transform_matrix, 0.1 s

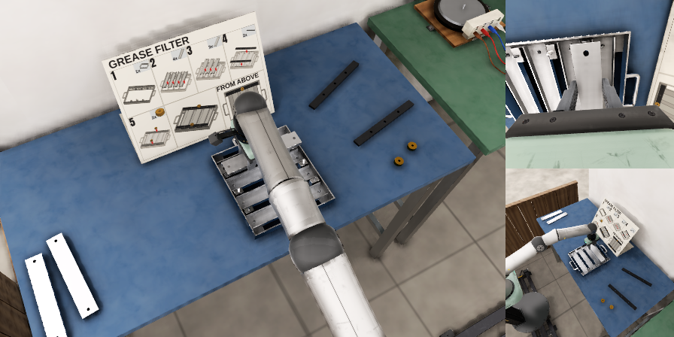R 769 -42 63, 3 0 -100, 100 1 3, 39. Base. Camera 198 268 1113, 44 -25 -86, -45 -89 3
matrix: -0.011 1.000 0.027 0.769 1.000 0.011 -0.001 -0.042 -0.001 0.027 -1.000 0.063; gripper: 0.039
base: 0.000 0.000 0.000

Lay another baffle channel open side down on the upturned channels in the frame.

matrix: -0.011 1.000 0.026 0.769 1.000 0.011 -0.002 -0.041 -0.002 0.026 -1.000 0.049; gripper: 0.000
